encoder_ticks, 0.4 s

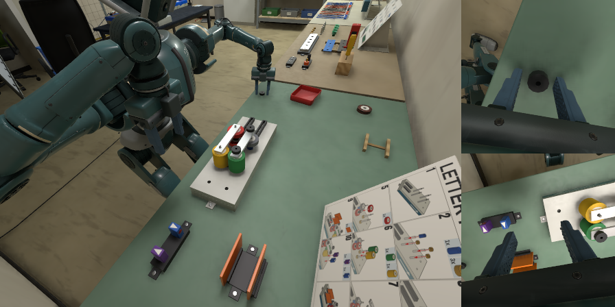R joints 117 68 -77 127 -57 112 -114, 289 -265 242, 0 1 -100, -1 100 1, 62. L joints 93 102 -101 129 -95 85 133, 278 417 17, 0 0 -100, 96 26 0, 44. Torso joints 286. Base. Camera 587 -521 542, -34 63 -70, 90 44 -5
3378,2826,1170,3495,1400,3325,754,62,3109,3212,901,3519,961,3012,3557,44,286,0,0,2048

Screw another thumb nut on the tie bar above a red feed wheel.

3378,2826,1170,3495,1400,3325,754,62,3110,3212,901,3519,961,3012,3557,0,286,0,0,2048
